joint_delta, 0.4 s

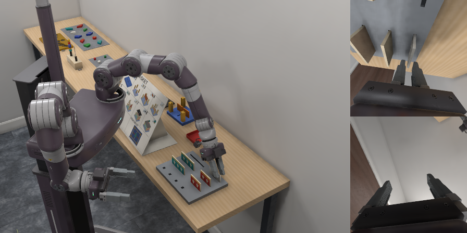R joints 62 22 44 126 -76 -89 -8, 370 -310 276, 97 24 -7, -24 97 6, 94. L joints -3 61 12 85 -79 -17 46, 581 93 42, 39 -31 -87, 63 78 0, 20. Torso joints 837. Base. Camera 864 -1217 1238, -28 78 -56, 95 32 -2

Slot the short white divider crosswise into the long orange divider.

L499499504498509502496480 B500500500
